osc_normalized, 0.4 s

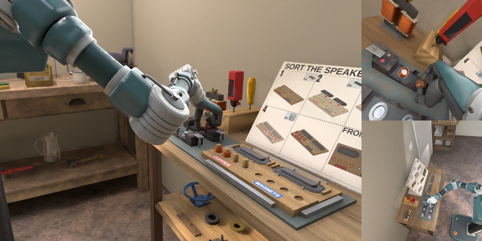R 586 -44 23, 1 0 -100, 100 0 1, 12, tips 17 27 106, 18 63 108, 7 44 74, -10 40 66, -22 40 59. Base. Camera 58 -802 334, 46 84 -28, 88 -48 0

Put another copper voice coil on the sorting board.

[-0.002, 0.004, 0.017, 0.000, 0.000, 0.000, 1.00, 0.004, 0.053, -0.014, 0.005, -0.020, -0.017, 0.000, 0.000, -0.016, 0.000, -0.002, -0.014, 0.005, 0.000, -0.019, 0.000, 0.000, 0.000]
